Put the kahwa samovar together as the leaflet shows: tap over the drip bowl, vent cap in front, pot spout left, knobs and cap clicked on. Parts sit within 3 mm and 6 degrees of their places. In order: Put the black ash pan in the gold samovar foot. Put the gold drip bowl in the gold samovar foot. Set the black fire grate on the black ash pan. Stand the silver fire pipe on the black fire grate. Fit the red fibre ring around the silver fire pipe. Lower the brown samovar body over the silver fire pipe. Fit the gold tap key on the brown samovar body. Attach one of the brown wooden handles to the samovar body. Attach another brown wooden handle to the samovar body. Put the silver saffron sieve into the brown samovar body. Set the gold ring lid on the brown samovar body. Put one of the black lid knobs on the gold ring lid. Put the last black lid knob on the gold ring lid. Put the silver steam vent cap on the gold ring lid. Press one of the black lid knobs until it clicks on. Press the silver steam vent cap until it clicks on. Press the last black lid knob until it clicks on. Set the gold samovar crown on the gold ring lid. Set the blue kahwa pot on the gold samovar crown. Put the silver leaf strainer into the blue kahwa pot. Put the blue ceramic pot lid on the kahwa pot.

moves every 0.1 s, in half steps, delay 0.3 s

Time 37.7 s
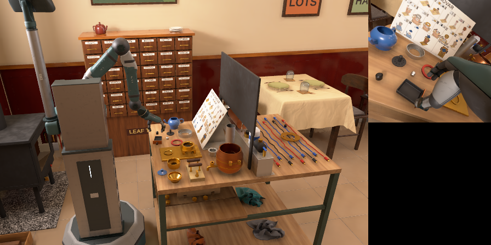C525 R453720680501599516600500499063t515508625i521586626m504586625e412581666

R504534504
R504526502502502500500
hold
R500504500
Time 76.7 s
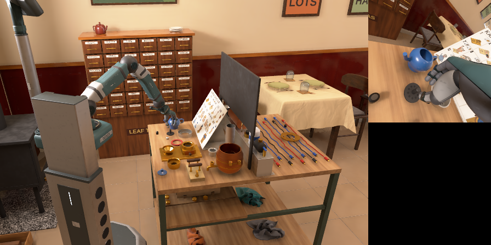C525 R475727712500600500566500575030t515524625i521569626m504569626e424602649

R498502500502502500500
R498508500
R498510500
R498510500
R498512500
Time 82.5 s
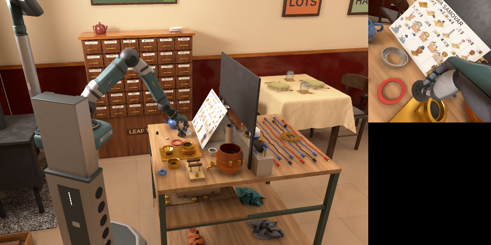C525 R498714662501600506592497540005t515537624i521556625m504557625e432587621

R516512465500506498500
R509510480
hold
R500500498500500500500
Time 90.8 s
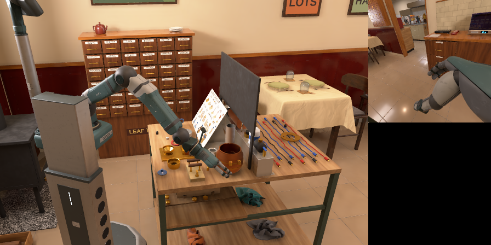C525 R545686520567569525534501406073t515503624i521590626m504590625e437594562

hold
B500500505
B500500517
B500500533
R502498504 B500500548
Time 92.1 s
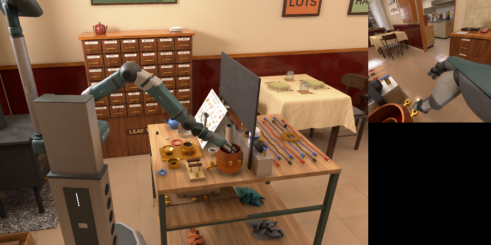C525 R554686571558569543559501420073t515503624i521590626m504590625e439594582

B500500536
R500500498 B500500521
B504500507
R500500498 B515500500
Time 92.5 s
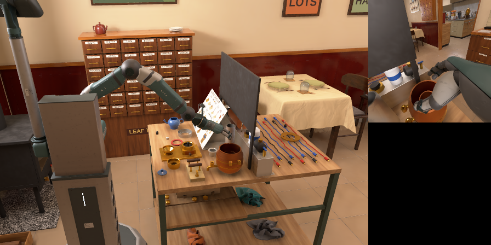C525 R552686607548570553574501432073t515503624i521590626m504590625e437594596

B531500499
B545500501
B552500501
B550500501
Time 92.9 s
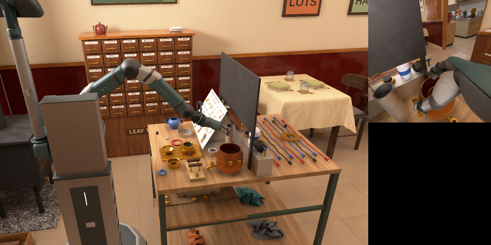C525 R551686612547569555575501434073t515503624i521590626m504590625e437594599

B540500501
B523500501
hold
hold
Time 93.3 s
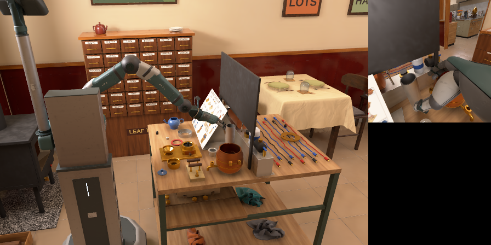C525 R548686633547570554575501434073t515503624i521590626m504590625e433594618

hold
hold
hold
hold
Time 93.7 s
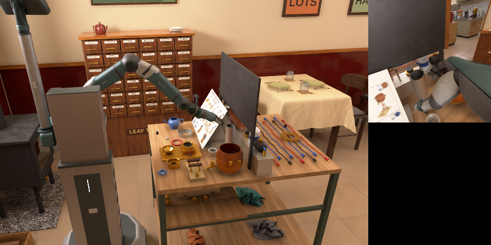C525 R547686638547569555575501434073t515503624i521590626m504590625e432594624

hold
hold
R520494503
R544490506
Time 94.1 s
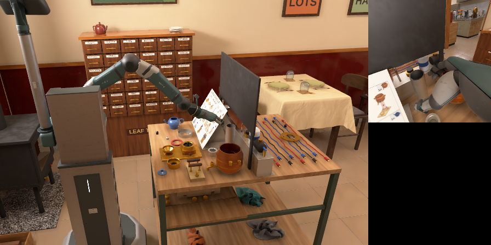C525 R547686639547570555575501434073t515503624i521590626m504590625e432594624

R566490509500498498500
R576492510
R572494508
R562498505
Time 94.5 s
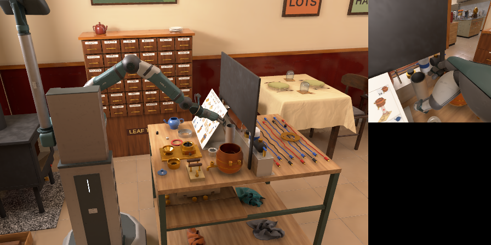C525 R551685639547570555576501434073t515503624i521590626m504590625e434597624

R542506502
R524512501
R510510499
hold
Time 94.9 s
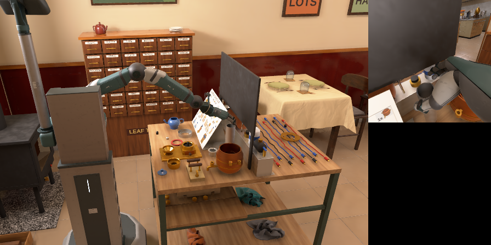C525 R565684641547569555576500435073t515503624i521590626m504590625e440608625

hold
hold
R500500500
R500504500
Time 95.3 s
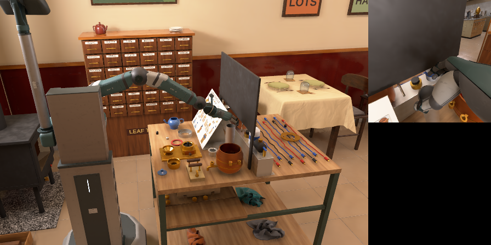C525 R569686641547569555576500435073t515503624i521590626m504590625e442613625

R500508500
R500510500
R500512498
R498512498
R498512500
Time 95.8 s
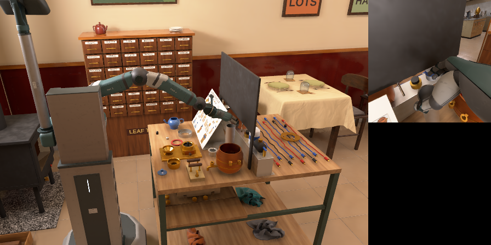C525 R569687641547569555576500435073t515503624i521590626m504590625e442613625

R498512500
R500512500
R500512500
R500512500
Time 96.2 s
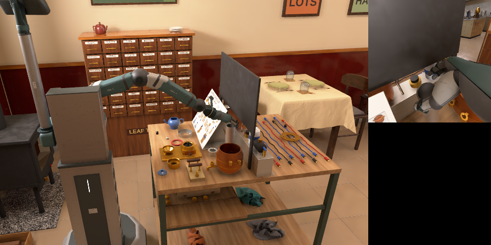C525 R569690641547569555576500435073t515503624i521590626m504590625e443615625

R500510500
R500510500
R500512500
R500512500
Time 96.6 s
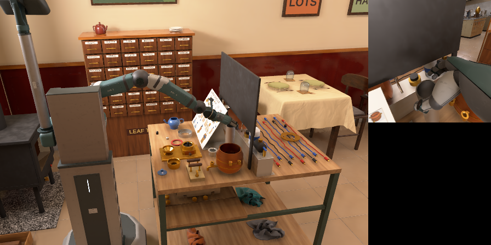C525 R569692641547569555576500435073t515503624i521590626m504590625e443616625

R500512500
R500510500
R500510500
R500510500
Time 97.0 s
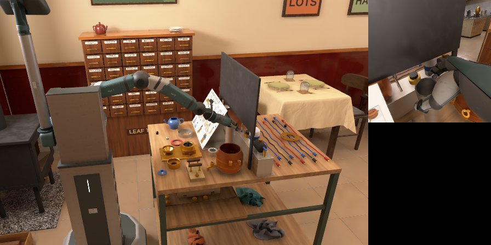C525 R569694641547569555576500435073t515503624i521590626m504590625e444618625

R500512500
R498512500
R498512500
R500512500
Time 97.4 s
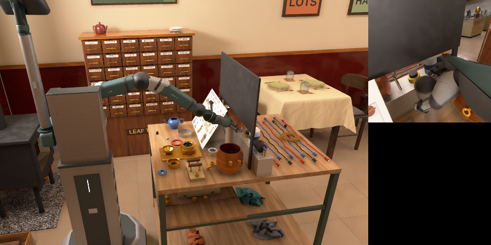C525 R569697641547569555576500435073t515503624i521590626m504590625e444620625

R500510500
R500510498
hold
hold
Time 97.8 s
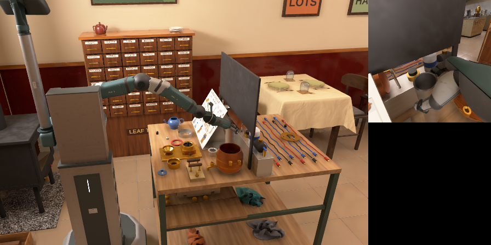C525 R569700641547569555576500435073t515503624i521590626m504590625e445621625

hold
Rt500512500i500489500m500488500
hold
Rt500501500i500499500m500498500
Rt500506500i500498500m500499500
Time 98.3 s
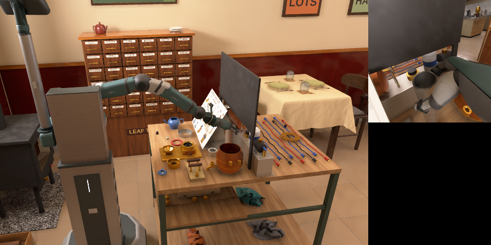C525 R569700641547569555576500435072t515503624i521590626m504590626e445622625

Rt501514499i500493499m500497499
Rt501522497i500486498m500492498
hold
Rt501520497i499487499m500492499
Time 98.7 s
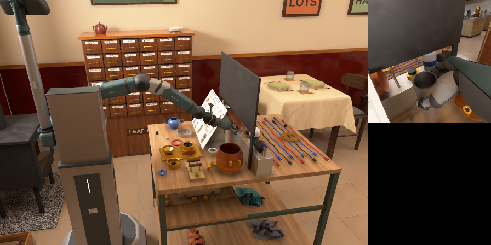C525 R569700641547569555576500435058t515511624i521584626m504583626e445622625

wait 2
R500496500i500487498
R500488500
R500476500
R500464500
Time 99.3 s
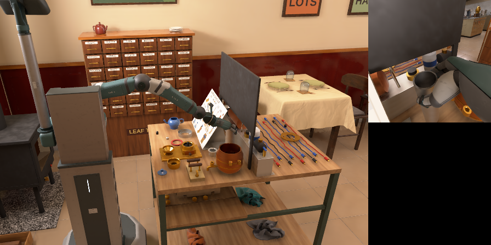C525 R569700641547569555576500435050t515515625i521580626m504580625e445622625

R500462500
R498466500
R498474500
hold
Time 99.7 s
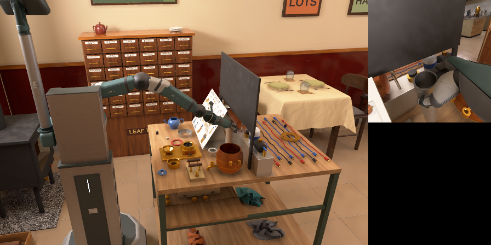C525 R569695641547569555576500435050t514515625i521579625m504580625e444618625

hold
hold
R484490501498498500500
R462478504
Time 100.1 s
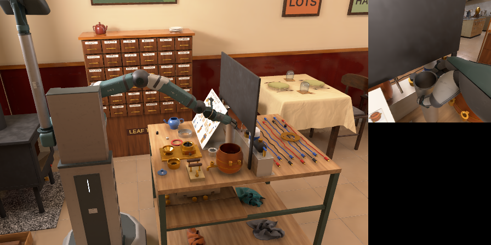C525 R569692641547569555576500435050t514515625i521579625m504580625e443616625

R438466507t503520496i499488498
R421462508500498500500
R409464509500498502500
R401468509500498502500
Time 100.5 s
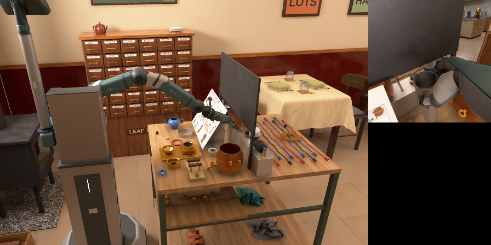C525 R565690642547570555576499436050t514515625i521579625m504580625e441611625

R395472510500496502500
R395478510
R395484512500496502500
R395488512498496502500
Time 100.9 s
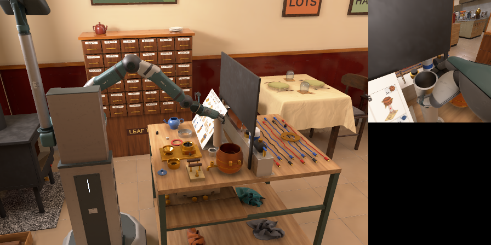C525 R548683643546570555577500436050t515515624i521580625m504580625e431593625

R399490513498496502500
R405492511500496502500
R419496510500496502500
R433500510
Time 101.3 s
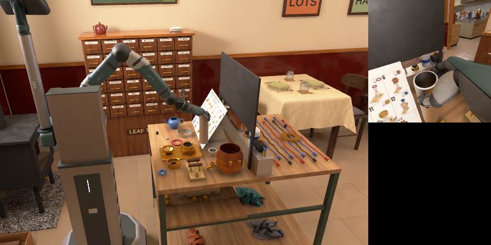C525 R526679644544570556579499438050t515515624i521580625m504580625e419580626

R453508510500498502500
R470512506500498502500
R484508503
R494502502
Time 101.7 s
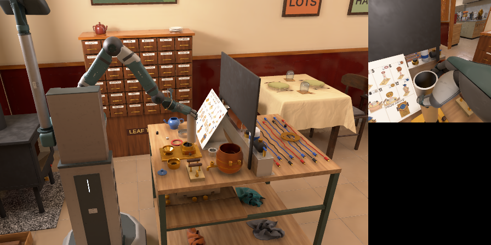C525 R508679646543570557580500440050t515515624i521580625m504580625e410572626

hold
hold
hold
hold
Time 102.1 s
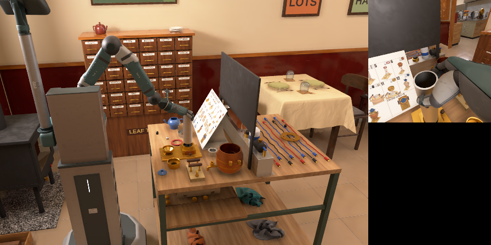C525 R505680647542571557580500441050t515515624i521580625m504580625e409572626

R500500500
R500506500
R500510502
R498510502498498500500
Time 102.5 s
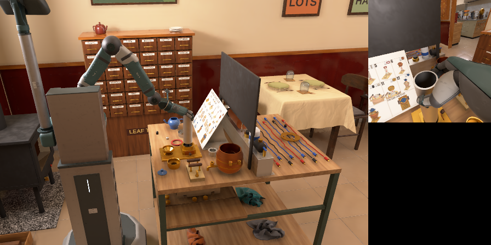C525 R505680647542571557581500441050t515515624i521580625m504580625e410572626

R498508502
R498510500498498498500
R500510500
R500510500
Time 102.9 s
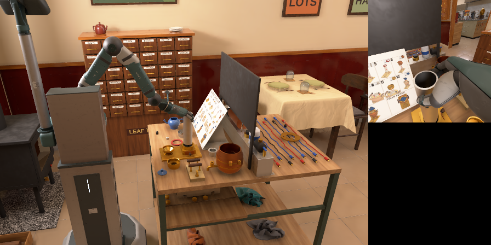C525 R505682647541571557581500441050t515515624i521580625m504580625e411573626

R500510502
R500510500
R500510500
R500510500
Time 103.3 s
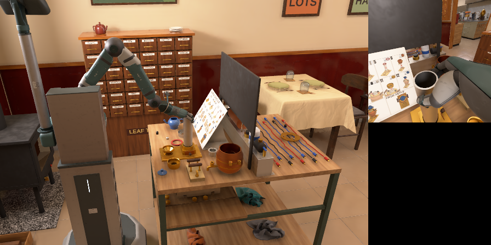C525 R505685647541571556581499442050t515515624i521580625m504580625e413574627

R498510500t501520496
R498510500
hold
R500502500
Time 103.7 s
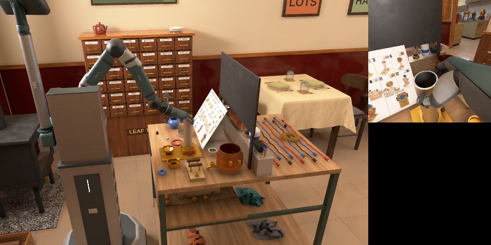C525 R505687647541571557581499442050t515515624i521580625m504580625e414576627

R500500500t501510499i500494500m501496500
Rt501500500i500500501m500499500
Rt500498500i500502500m500502500
Rt500496500i500504500m500504500
Rt500492500i500508499m500508499
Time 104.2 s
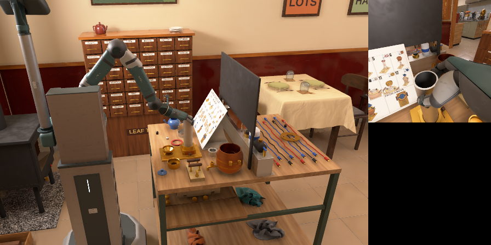C525 R505688647542571557581499442050t514515624i521580625m504580626e416577627

Rt500492500m500506500
Rt500495500i500503500m500503500
hold
Rt501500500i500499500
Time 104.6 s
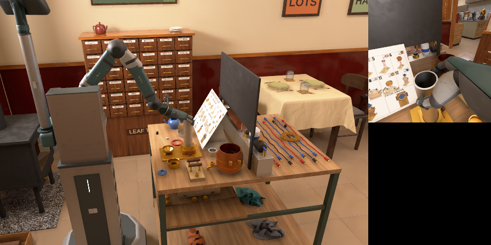C525 R505688647542571557581499442063t515509624i521587625m504586625e416577627

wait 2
R500480500498500500500
R500458500t500494500i500506500m500505500
R498442500t500483499i500514500m500517500
R494442504500500498500t500483499i500514500m500517500
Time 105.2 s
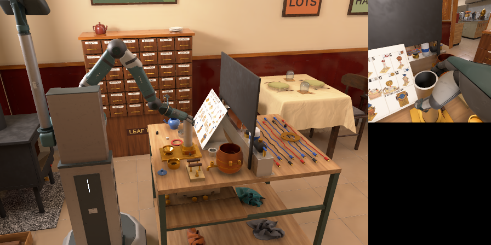C525 R505688647541571557581499442067t515506624i521588625m504588626e416577627

R475450523502496496500i500509499
R452464546504492494500i500505499
R433478565508488494500
R426492574510486495500
